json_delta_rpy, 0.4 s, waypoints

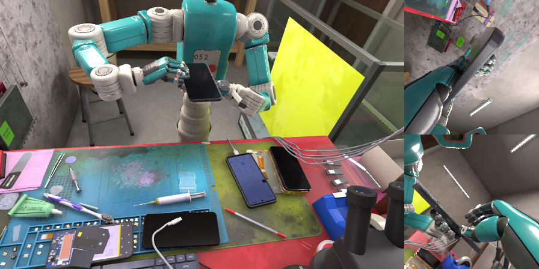R 337 -111 985, -7 88 -47, -4 47 88, 13, tips 10 19 83, 13 43 83, 3 42 83, -8 43 80, -18 44 72. L 331 -67 1001, -9 -47 88, 15 87 47, 19, tips 32 -70 49, 18 -96 63, 3 -101 67, -12 -95 66, -26 -80 57. Camera 834 -178 1273, -71 19 -68, 16 98 10

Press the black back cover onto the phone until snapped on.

{"right": {"position": {"x": -0.6, "y": -3.3, "z": -6.2}, "rotation": {"roll": -0.1, "pitch": -0.9, "yaw": -1.5}, "grip": 0.21, "thumb": {"thumb_x": -0.1, "thumb_y": -0.3, "thumb_z": 0.2}, "middle": {"middle_x": 0.0, "middle_y": -0.1, "middle_z": 0.0}, "little": {"little_x": -0.1, "little_y": -0.4, "little_z": 0.0}}, "left": {"position": {"x": -0.1, "y": -0.3, "z": 0.7}, "grip": 0.31, "thumb": {"thumb_x": 1.3, "thumb_y": 0.9, "thumb_z": -0.1}, "index": {"index_x": 0.3, "index_y": -0.2, "index_z": 0.3}, "middle": {"middle_x": 0.0, "middle_y": 0.7, "middle_z": -0.1}, "ring": {"ring_x": 0.1, "ring_y": -1.1, "ring_z": -3.1}, "little": {"little_x": 0.0, "little_y": -0.9, "little_z": -0.9}}}
